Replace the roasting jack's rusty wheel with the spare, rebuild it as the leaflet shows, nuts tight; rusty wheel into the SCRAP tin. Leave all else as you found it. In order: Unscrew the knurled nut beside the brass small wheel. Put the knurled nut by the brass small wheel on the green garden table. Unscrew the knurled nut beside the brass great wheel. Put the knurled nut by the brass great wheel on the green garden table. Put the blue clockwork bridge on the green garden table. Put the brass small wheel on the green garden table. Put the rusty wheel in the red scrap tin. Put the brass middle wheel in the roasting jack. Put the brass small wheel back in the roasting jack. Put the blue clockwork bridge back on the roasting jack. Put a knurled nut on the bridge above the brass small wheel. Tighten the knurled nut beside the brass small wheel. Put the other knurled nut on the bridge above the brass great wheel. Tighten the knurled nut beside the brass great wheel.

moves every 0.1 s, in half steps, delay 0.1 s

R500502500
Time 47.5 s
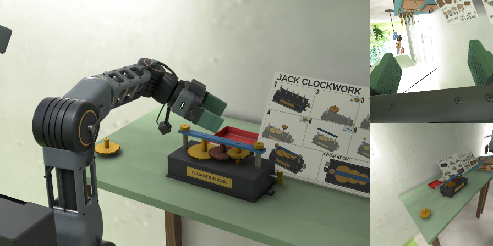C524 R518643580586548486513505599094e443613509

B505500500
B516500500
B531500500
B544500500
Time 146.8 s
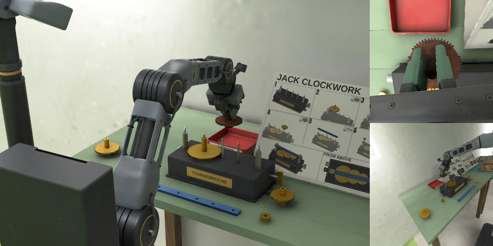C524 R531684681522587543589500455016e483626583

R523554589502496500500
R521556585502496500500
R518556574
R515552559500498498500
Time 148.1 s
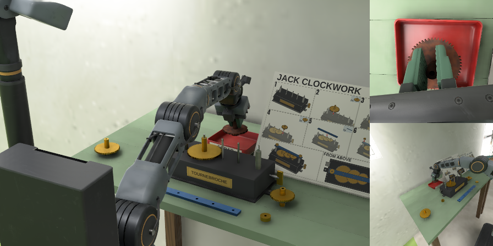C524 R537703707520587545591500459016e492657608

R499540498
R500534498
R500530500
R500526500
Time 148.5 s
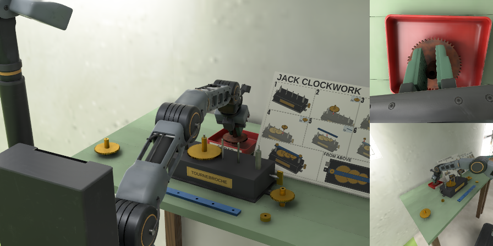C524 R537711707520587545591500459016e493658608

hold
R499510498
hold
hold
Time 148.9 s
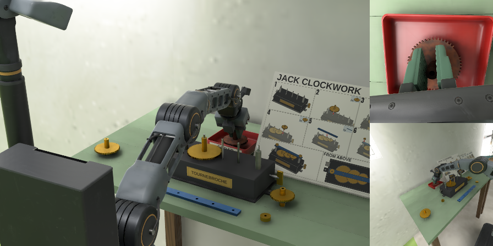C524 R537712707521587545591500459016e493658608

R500506500
R500504500500500502524
R500502500
hold
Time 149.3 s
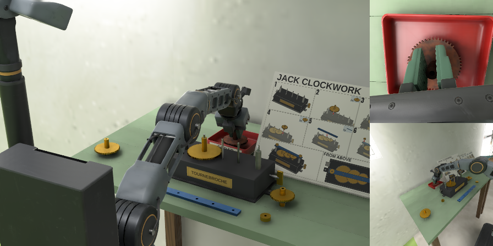C524 R537712707520587545591500459016e493658609

hold
hold
hold
R500498498
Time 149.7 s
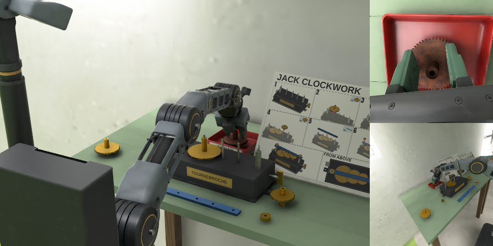C524 R537712707520587545591501459040e493658609

R497476493
R491450488
R476426478498498500500
R459416472498496500500
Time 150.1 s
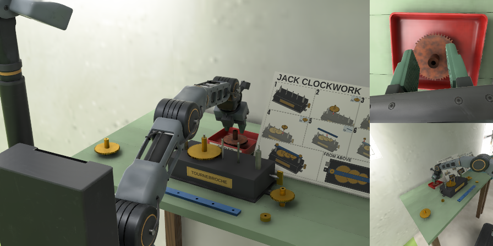C524 R536705705520587545591500459040e492654607

R436422467498492501500
R417440467495488503500
R403460467493486503500
R397474468494486501500
